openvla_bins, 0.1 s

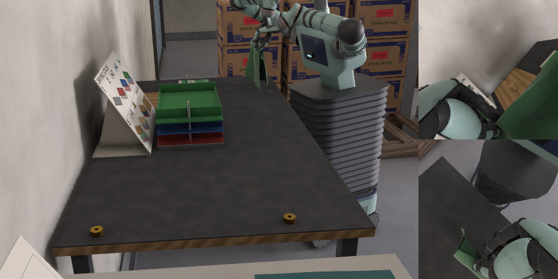R 210 -450 2038, -72 63 28, 69 67 28, 0, tips 17 35 103, 19 48 105, 4 44 103. L 208 -381 1880, -31 88 37, 95 29 11, 0, tips 10 -34 104, 18 -45 105, 1 -45 105. Base. Camera 1444, -3 -92 -39

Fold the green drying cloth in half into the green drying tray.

128 128 128 127 126 128 0 128 128 128 128 128 128 128 128 128 129 128 128 128 127 127 0 128 128 128 128 128 128 128 128 128 128 128 128
